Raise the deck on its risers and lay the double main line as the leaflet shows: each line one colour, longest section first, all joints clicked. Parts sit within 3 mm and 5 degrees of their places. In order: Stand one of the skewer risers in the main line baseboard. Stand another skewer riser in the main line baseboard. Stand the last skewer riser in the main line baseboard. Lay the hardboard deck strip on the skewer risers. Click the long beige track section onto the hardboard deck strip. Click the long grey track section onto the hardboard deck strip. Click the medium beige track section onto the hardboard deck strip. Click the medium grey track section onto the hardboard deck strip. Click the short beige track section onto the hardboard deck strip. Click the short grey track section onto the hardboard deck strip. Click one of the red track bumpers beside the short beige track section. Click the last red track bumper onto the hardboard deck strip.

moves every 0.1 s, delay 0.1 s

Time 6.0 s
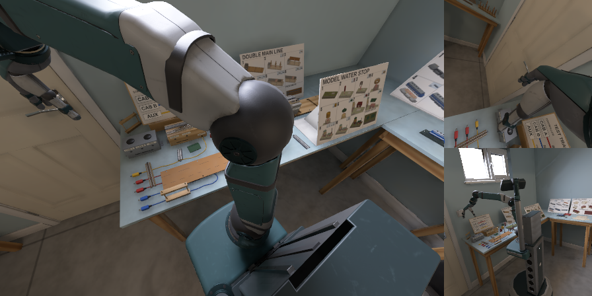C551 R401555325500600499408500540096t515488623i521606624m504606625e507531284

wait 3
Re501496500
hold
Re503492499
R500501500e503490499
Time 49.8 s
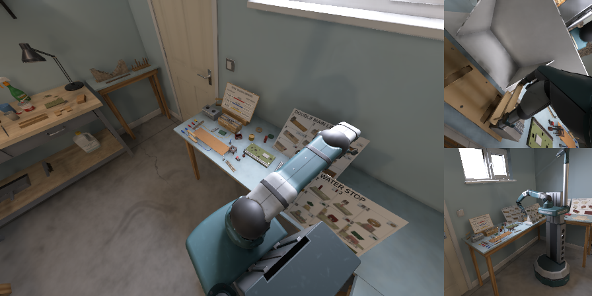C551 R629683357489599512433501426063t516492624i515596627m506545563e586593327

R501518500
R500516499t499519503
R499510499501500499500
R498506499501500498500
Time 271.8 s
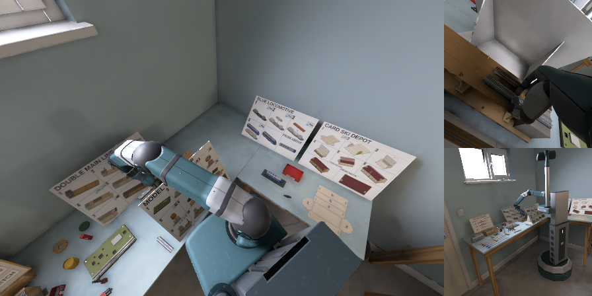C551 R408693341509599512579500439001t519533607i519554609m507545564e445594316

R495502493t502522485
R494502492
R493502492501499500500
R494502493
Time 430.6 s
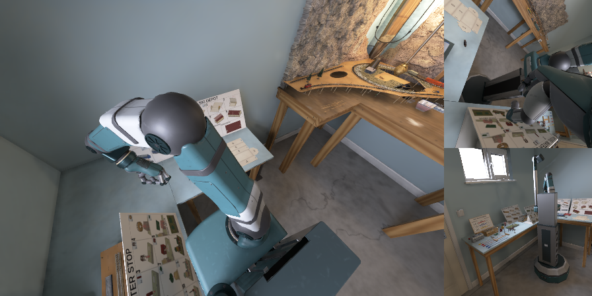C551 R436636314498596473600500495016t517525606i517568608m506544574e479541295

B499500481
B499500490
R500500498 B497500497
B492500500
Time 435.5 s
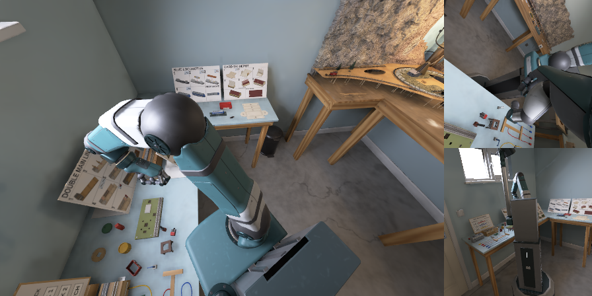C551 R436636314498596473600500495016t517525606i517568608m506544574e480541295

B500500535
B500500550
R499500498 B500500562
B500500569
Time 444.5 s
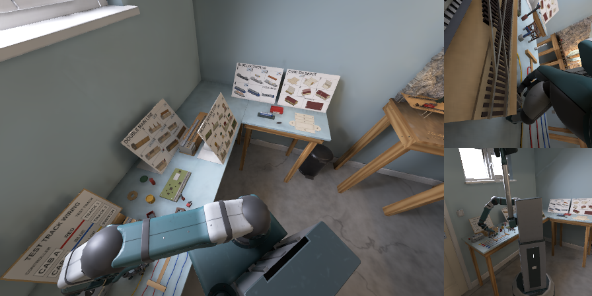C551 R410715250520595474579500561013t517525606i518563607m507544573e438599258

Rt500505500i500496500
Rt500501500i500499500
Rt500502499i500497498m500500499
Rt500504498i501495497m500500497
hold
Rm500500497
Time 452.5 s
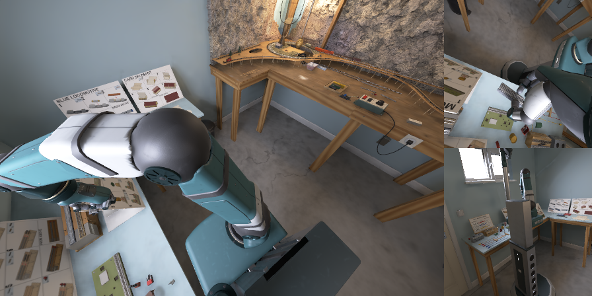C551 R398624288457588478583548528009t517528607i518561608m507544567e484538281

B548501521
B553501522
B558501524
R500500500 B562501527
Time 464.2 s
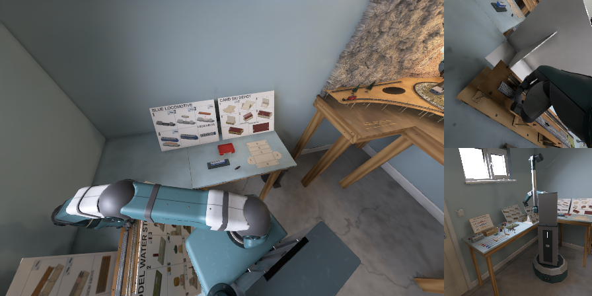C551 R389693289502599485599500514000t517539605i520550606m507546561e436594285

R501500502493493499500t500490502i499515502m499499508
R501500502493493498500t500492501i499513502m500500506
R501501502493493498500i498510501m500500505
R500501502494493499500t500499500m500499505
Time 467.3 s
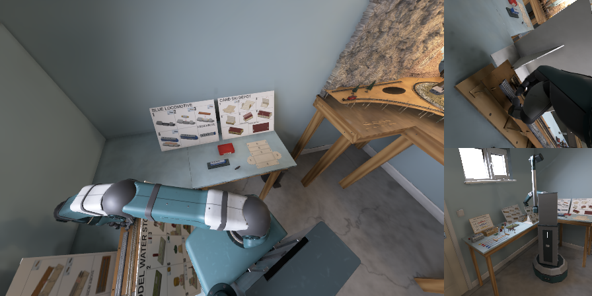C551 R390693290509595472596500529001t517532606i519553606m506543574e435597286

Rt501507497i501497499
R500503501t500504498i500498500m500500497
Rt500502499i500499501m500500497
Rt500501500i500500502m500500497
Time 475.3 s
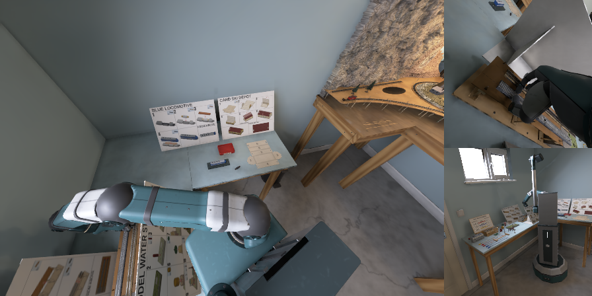C551 R389693286501599488599500513000t520536606i520558607m506545563e436594282

Rt501496501i501503499
R500502502
R500501502500500500500t500497501i500503501
hold
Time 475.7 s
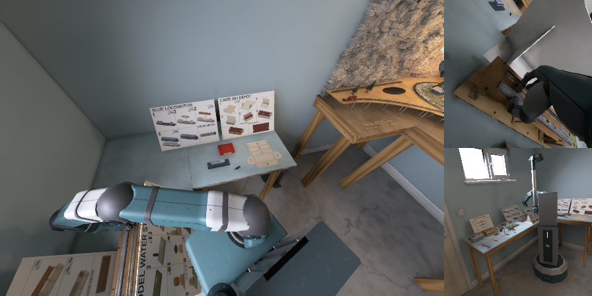C551 R389694287502599488599500512003t520534606i521559606m506545563e436595283

Ri500503501
R501501501t501498500i501503501
R501498500
R501493500i501503502
R501488501i500503502
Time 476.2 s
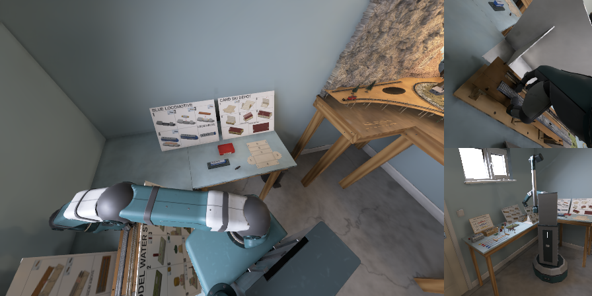C551 R389692287502599488599500512007t521531606i522562607m506545563e437594283

R500483501t499500500i499501500m500499504
R500479500t498500501i498500500m500498507
R501476500i497500500m500498508
R500468499499498501500t498500500m500500506
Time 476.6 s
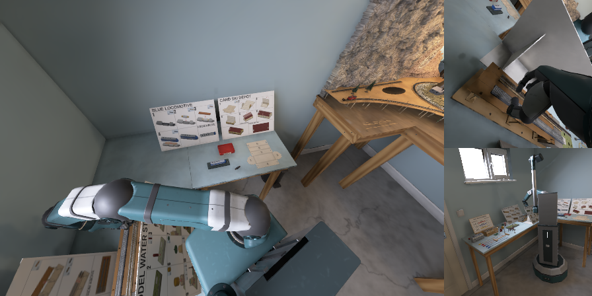C551 R389685287501599488599500512006t519531606i520563608m506544568e438590283

R500460498497496502500i498500500m500500504
R501454497495492504500
R501452496493489505500m500500502
R501457495492487506500
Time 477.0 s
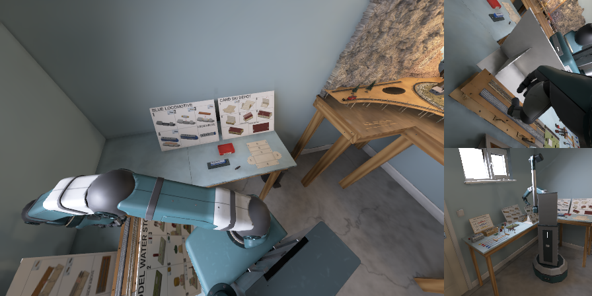C551 R389668285498598482598506520006t518531606i518563608m506543573e443578282

R500465495491486506500
R500473495491485506500
R500478495492485507500
R500482495492485507500
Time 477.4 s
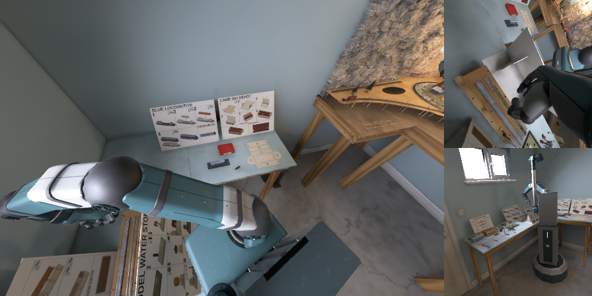C551 R389654283494595469590519539006t518531606i518563608m506543574e450565282

R500484495492485507500
R500486495493484507500
R500488494493484507500
R500489494494484507500
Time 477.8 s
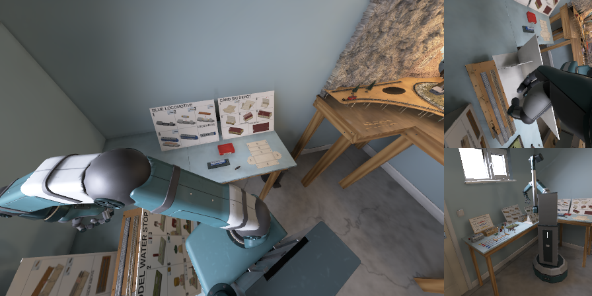C551 R389646279493589455574534557006t518531606i518563608m506543574e457557281

R500490495494484507500
R500491495495484506500
R500493494495484506500
R500494494495484507500
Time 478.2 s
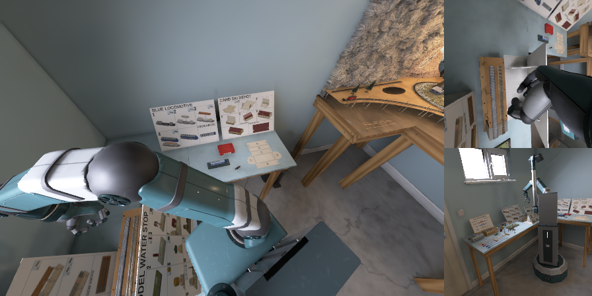C551 R389643277496585448558545568006t518531606i518563608m506543574e461553281

R500494494496484507500
R500494494496483507500
R500495494496483507500
R500496494497483507500
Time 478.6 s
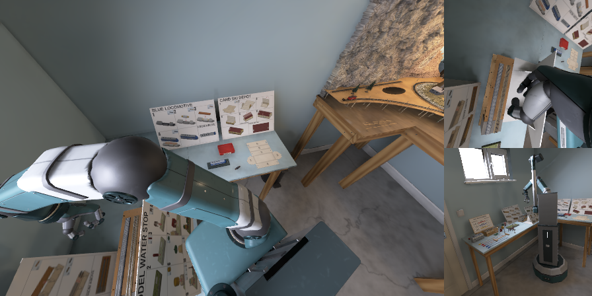C551 R389640274502581441532555577006t518531606i518563608m506543574e466549280

R500496494497483507500
R500496494498483506500
R500496494498483506500
R500497494498483507500
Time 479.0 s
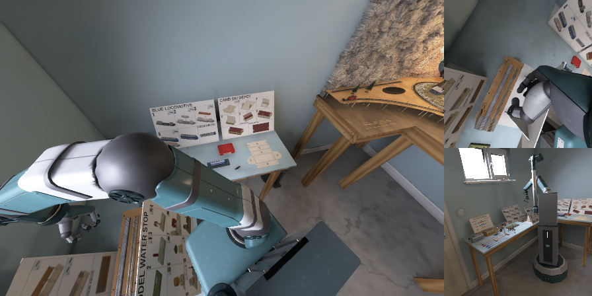C551 R389639271508579440509560580006t518531606i518563608m506543574e468547279

R500498494499483507500
R500497494499483507500
R500498493499483506500
R500498493500483506500
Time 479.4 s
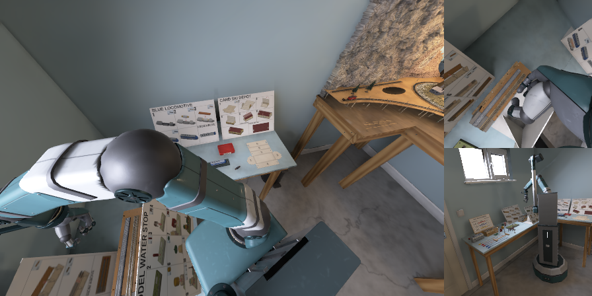C551 R389638268515580441483560578006t518531606i518563608m506543574e472544279

R500498493500483507500
R500498493500483507500
R500498493501483506500
R500498493501483506500
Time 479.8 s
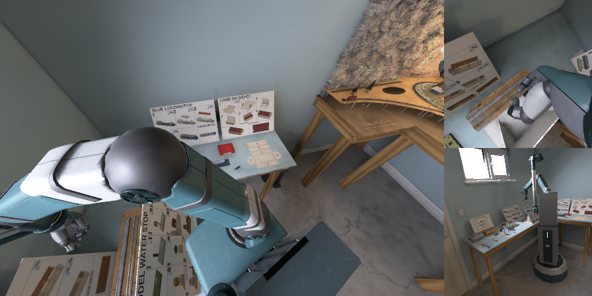C551 R389637266522582447458557570006t518531606i518563608m506543574e474543278

R500499493501483507500
R501499492502483507500
R501499492502483506500
R501499493502484506500
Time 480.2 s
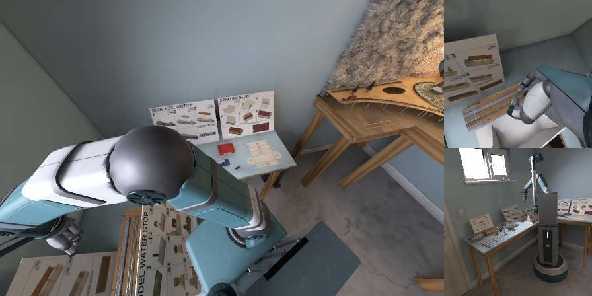C551 R390637262528586456434550556006t518531606i518563608m506543574e478541277

R501499493502485506500
R501499494502486506500
R501499495502488505500
R500499496502491503500
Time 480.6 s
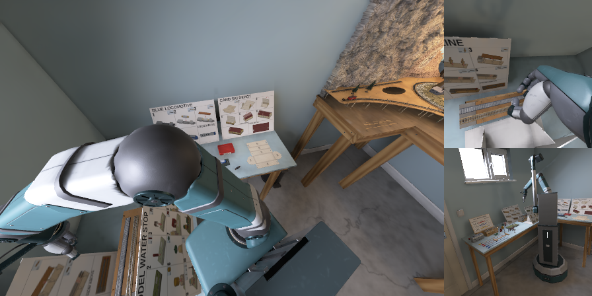C551 R390636260528589465420542542006t518531606i518563608m506543574e480540276

R501500496501493502500
R501500498501496502500
hold
R500500500
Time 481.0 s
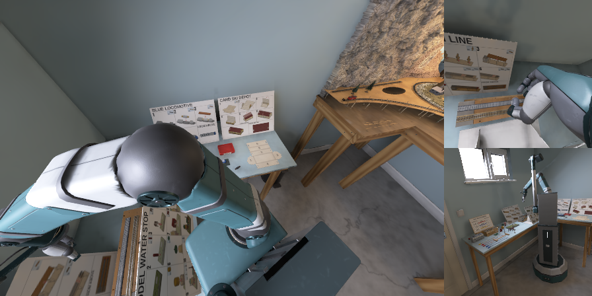C551 R390636260528591469416539537006t518531606i518563608m506543574e481539276

hold
hold
hold
B498500499
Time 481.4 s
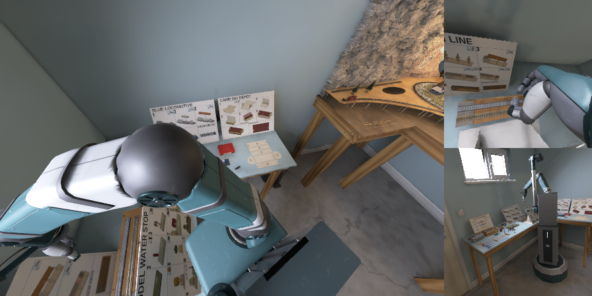C551 R390636259528591468416539538006t518531606i518563608m506543574e481539276

B494500498
B487500495
B480500492
B472500489
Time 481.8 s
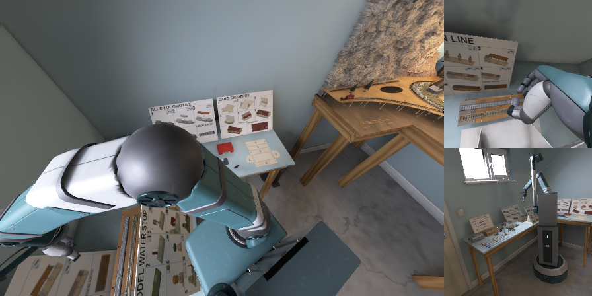C551 R390637259528591468416539538006t518531606i518563608m506543574e481539275

B466500487
B459501485
B454501483
B448501482
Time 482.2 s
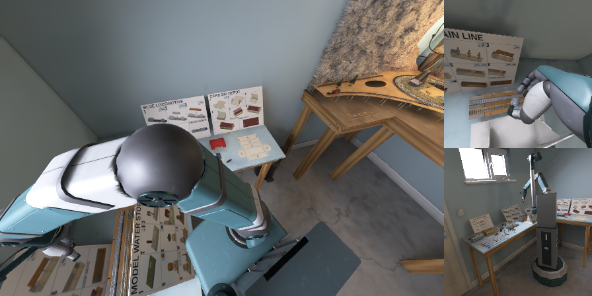C551 R390637259528591468416539538006t518531606i518563608m506543574e481539275

B444501481
R500500500 B439501478
B435501477
B432502475
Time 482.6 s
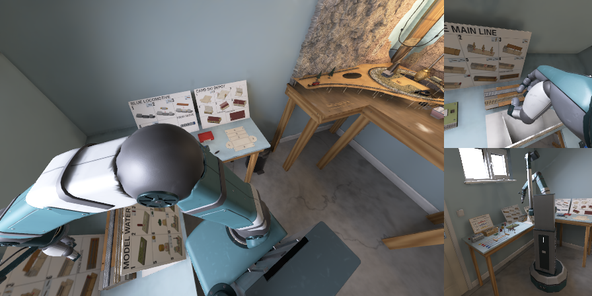C551 R390637259528591468416539538006t518531606i518563608m506543574e481539275

R501499500 B430502474
B428502475
B426502475
B426502474
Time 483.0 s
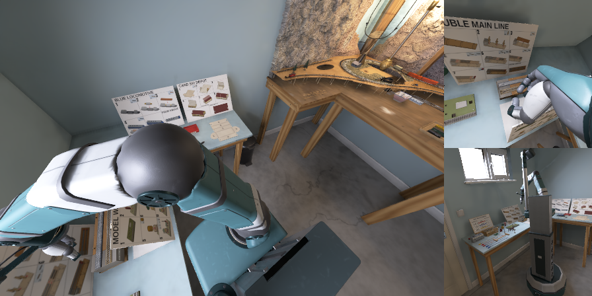C551 R390636260528591468416539538006t518531606i518563608m506543574e479539278

B426502474
B428502475
B429502475
B431502476
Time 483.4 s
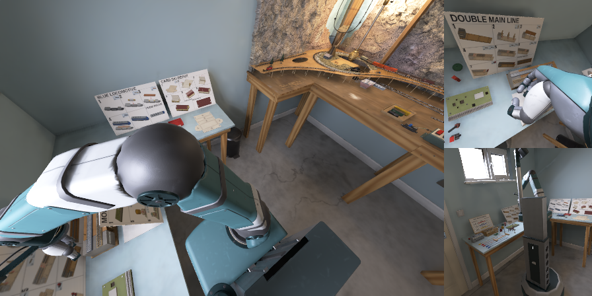C551 R390636260528591469416539538006t518531606i518563608m506543574e478539279

B434502477
B438501479
B443501481
B447501481
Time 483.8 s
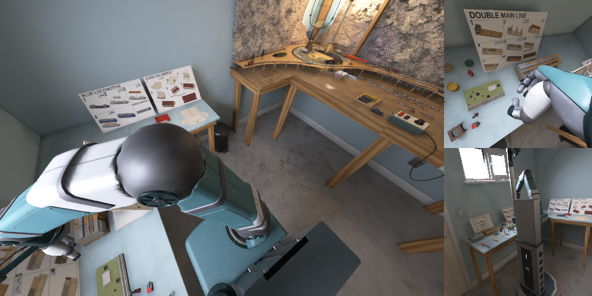C551 R390636260528591469416539538006t518531606i518563608m506543574e479539278

R500500500 B452501482
B458501485
B464501488
B470500490
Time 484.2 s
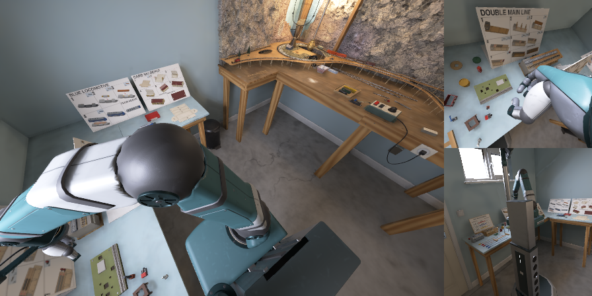C551 R390636260528591469416539538006t518531606i518563608m506543574e479539277

B477500493
B484500494
B491500496
hold
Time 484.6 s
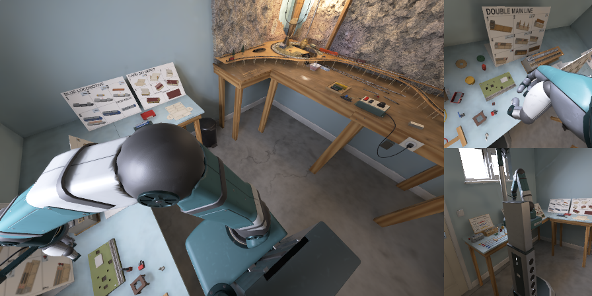C551 R390636260528591469416539538006t518531606i518563608m506543574e480539276

hold
hold
R500500500
hold
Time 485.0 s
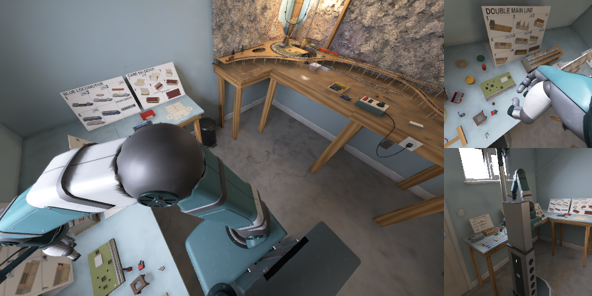C551 R390636259528591468416539538006t518531606i518563608m506543574e481539276

hold
R502500499501497501500t499495500i499505500
R504500498501494503500t499493500i499507500
R506499497502491504500
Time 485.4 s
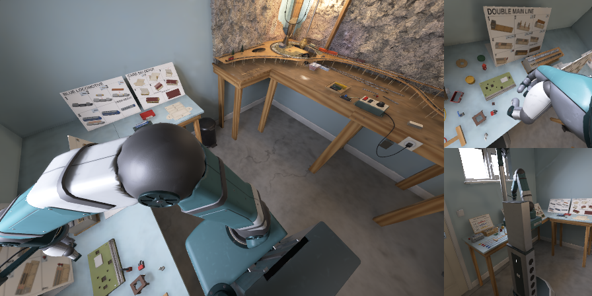C551 R391636259528591470415538535010t518529606i517565608m506543574e481539276

R507499496503488505500
R508501495504485506500
R510502494504484506500
R511502494505484506500
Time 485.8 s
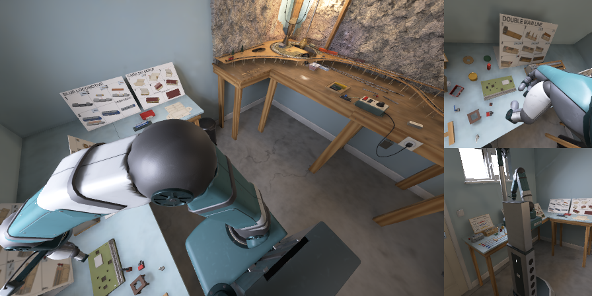C551 R394637258526594480407530520017t517525606i517570608m506543574e485537275

R510502494505485506500
R510504495505485507500
R510505495505485507500
R510506494506485507500
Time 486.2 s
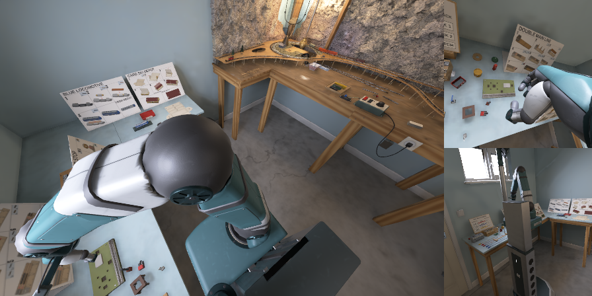C551 R398638256519598492402520500017t517525606i517570608m506543574e490535275

R510508494506484507500
R510511495506485507500
R511513495506485507500
R511517495506485507500
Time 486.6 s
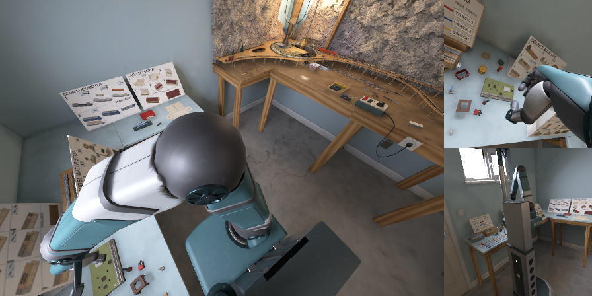C551 R401642255510599504403510479017t517525606i517570608m506543574e493534275

R511521495507485507500
R511528495507486507500
R510536495506486507500
R509543496506488507500
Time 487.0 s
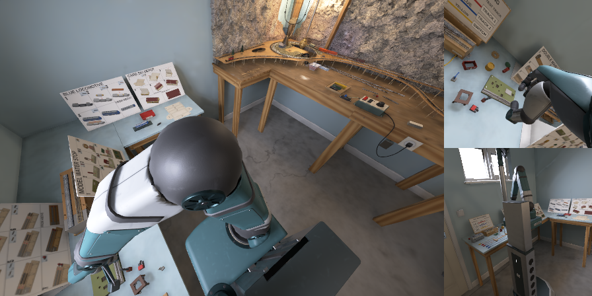C551 R405653253497599515409504459017t517525606i517570608m506543574e492535273

R508548497505490506500
R506546498503493504500
R503541498502496502500
R502534499501498501500
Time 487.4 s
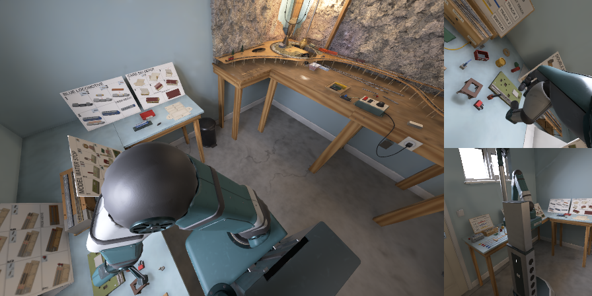C551 R408672252487597521415500447017t517525606i517570608m506543574e479541270

R501527499
R501520499
R501514500
R501508500
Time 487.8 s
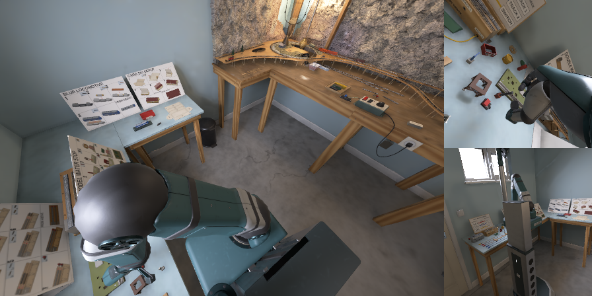C551 R408683252487597522416500446017t517525606i517570608m506543574e467549266

hold
hold
hold
R501508501
R501518501501499501500
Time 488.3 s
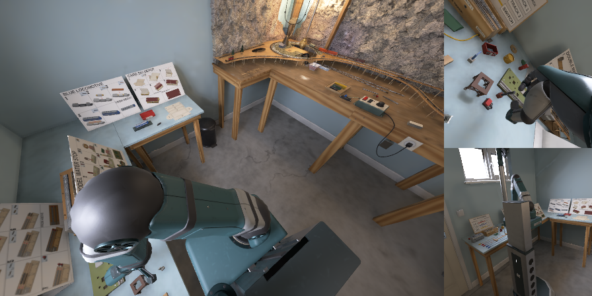C551 R408684252487597521416500446017t517525606i517570608m506543574e467549266

R501526501
R501529501
R501530501
R500530500
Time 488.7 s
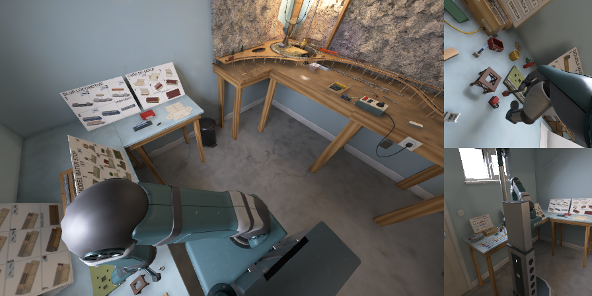C551 R409694252486596522416500446017t517525606i517570608m506543574e459557265

R500530500
R500529500
R500524500
R501519500
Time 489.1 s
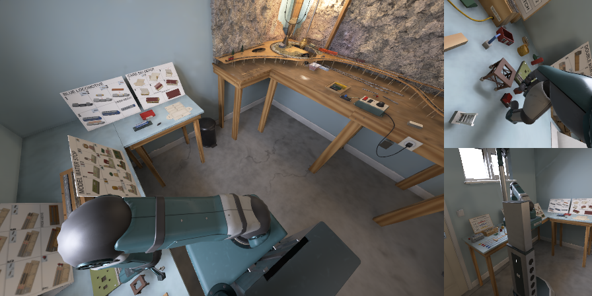C551 R409708252486596522416500446017t517525606i517570608m506543574e449570262

R501512500
R500506500
hold
hold
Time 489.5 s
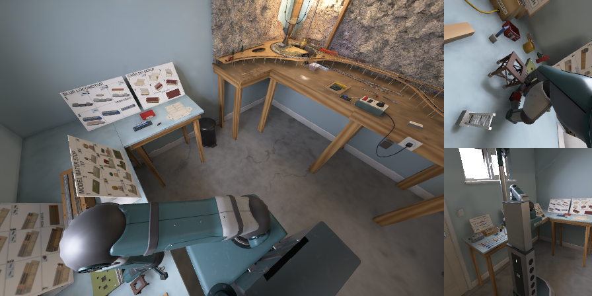C551 R409713252486596522416500446017t517525606i517570608m506543574e447573262

hold
Rt501505500i501495500
hold
Rt500504500i500495500
Rt500502500i501495500
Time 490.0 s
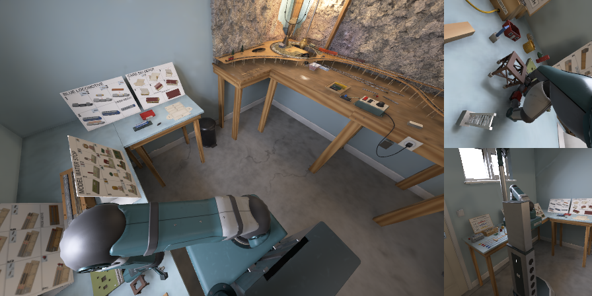C551 R409713252486596522416500446011t518528606i518565608m506543574e447573262

Ri501495500
Rt500502500i501495500
Rt500503500i500495500
Rt500500499i500499499
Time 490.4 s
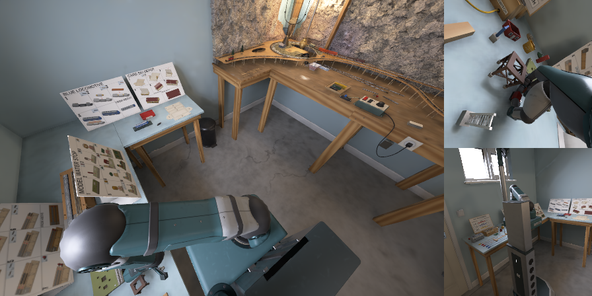C551 R409713252486596522416500446006t518530607i518560609m506543574e447573262

Rt500502499i500497498m500500498
Rt501504498i501496497m500500497
Rm500500497
Rt500505498i501494498m500500497
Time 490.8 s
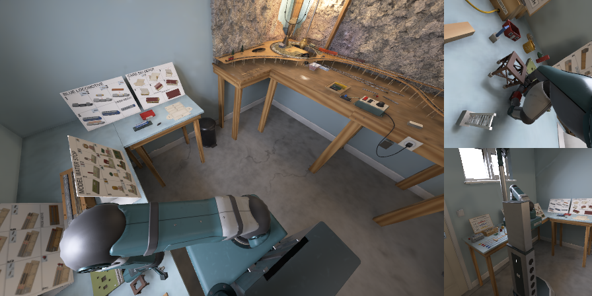C551 R409713252486596522416500446005t518531606i518560608m507544572e447573262

Rm500500497
Rm500500497
Rm500500497
R500499500
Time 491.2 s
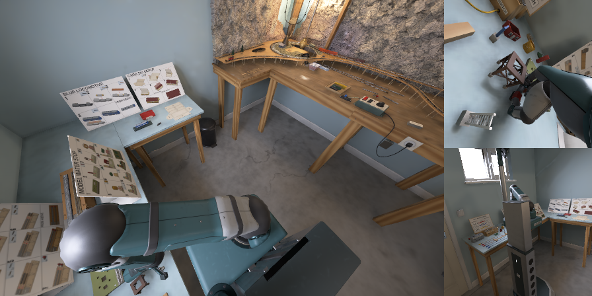C551 R409713252486596522416500446005t518532607i518560608m507544568e447573262

R500497500m500500497
R501493500
R501489500m500500497
R500485500
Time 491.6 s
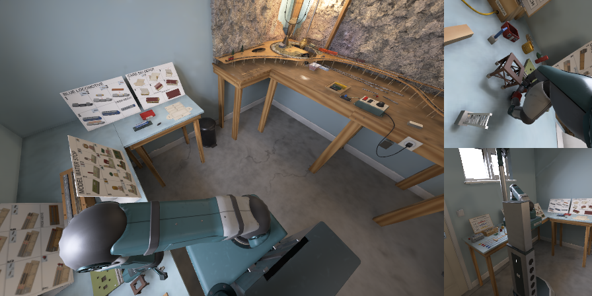C551 R409711252486596522416500446005t518532607i518560609m507544565e448572262

R499480500
R500476500m500501499
R501471500
R501467500
